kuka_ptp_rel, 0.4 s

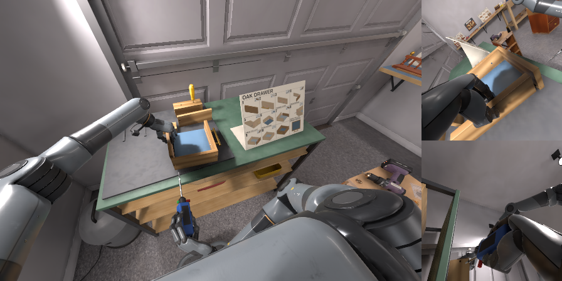R joints 24 30 -110 91 -99 -93 64, 282 23 56, 100 -7 1, 5 82 56, 36, tips 16 23 123, 26 73 125, 6 77 124, -15 69 121. L joints 68 29 -64 59 106 -65 -63, 645 17 91, 0 0 -100, 9 100 0, 8, tips 17 -33 123, 24 -58 125, 6 -57 125, -13 -57 121. Torso joints 721. Base. Camera 125 -26 634, 62 -22 -75, -33 -94 0

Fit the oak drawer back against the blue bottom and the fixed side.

R: GRIP(21.4)
L: PTP_REL {A1 0.70, A2 -1.83, A3 -1.09, A4 -1.90, A5 -0.81, A6 -2.06, A7 -1.11}
L: GRIP(0.0)
